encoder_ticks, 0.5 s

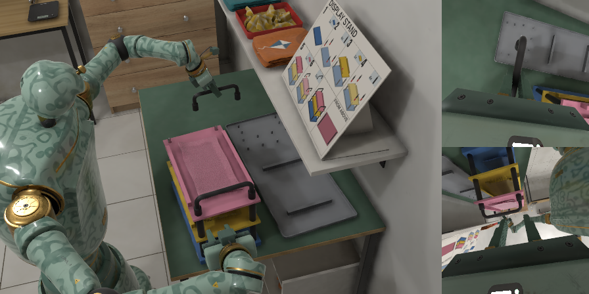R joints 97 55 -80 70 -67 115 -124, 525 -252 317, -26 87 -43, -96 -29 0, 35. L joints 95 76 -74 114 100 -100 85, 529 415 253, 45 14 -88, 29 -96 0, 13. Torso joints 254. Base. Camera 575 -957 1237, -3 74 -67, 100 -2 -7
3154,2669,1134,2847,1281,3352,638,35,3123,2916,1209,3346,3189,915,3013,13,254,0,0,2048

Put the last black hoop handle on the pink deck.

3154,2670,1134,2847,1281,3352,638,35,3245,2872,1189,3456,3332,746,3224,0,254,0,0,2048
